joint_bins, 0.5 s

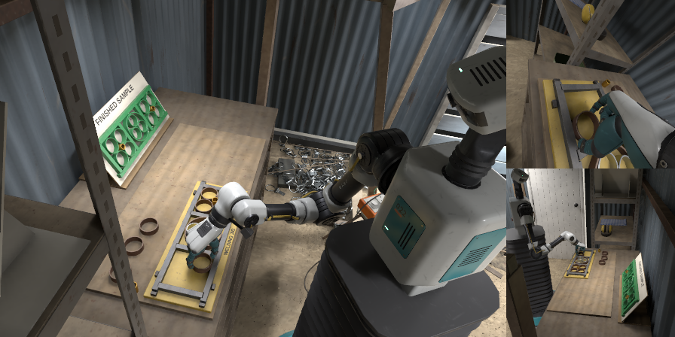R joints -2 20 119 25 -77 -4, 424 -273 56, 2 1 -100, 97 26 2, 36, tips 14 13 124, 15 82 125, 6 45 63, -10 43 56, -22 42 51. Torso joints 442. Base. Camera 550 323 959, -29 -69 -66, -94 32 9

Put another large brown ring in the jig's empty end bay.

128 129 129 128 128 129 114 127 112 130 126 144 129 128 128 128 128 128 128 128 128 128 128 128 128 128
